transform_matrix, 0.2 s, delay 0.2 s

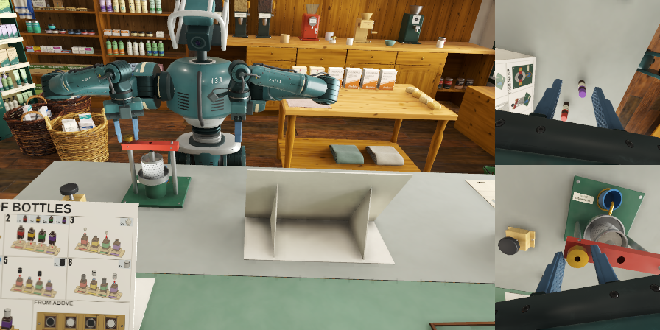R 369 -207 227, 0 0 -100, -41 91 0, 40. L 347 149 233, 1 0 -100, -100 2 -1, 46. Base. Camera 1395 162 688, -88 2 -47, 0 100 3
right matrix: -0.911 -0.412 -0.002 0.369 -0.412 0.911 0.002 -0.207 0.001 0.002 -1.000 0.227; gripper: 0.040
left matrix: -0.016 -1.000 0.007 0.347 -1.000 0.016 0.000 0.149 -0.001 -0.007 -1.000 0.233; gripper: 0.046
base: 0.000 0.000 0.000

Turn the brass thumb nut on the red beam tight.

right matrix: -0.865 -0.502 -0.003 0.369 -0.502 0.865 0.001 -0.207 0.002 0.002 -1.000 0.227; gripper: 0.000
left matrix: -0.016 -1.000 0.007 0.347 -1.000 0.016 0.001 0.149 -0.001 -0.007 -1.000 0.232
